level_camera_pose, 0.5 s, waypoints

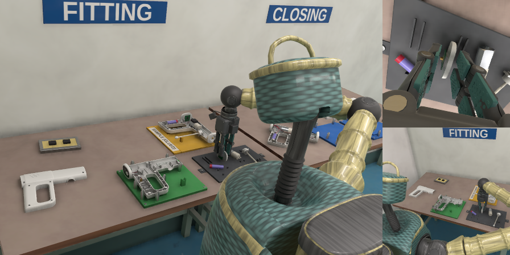R 220 739 1341, 1 100 0, 81 -1 59, 27. Camera 791, 5 44 90, 99 -12 0
R555685585501600500581499559027

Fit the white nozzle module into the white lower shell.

R555686585501600500581499559027
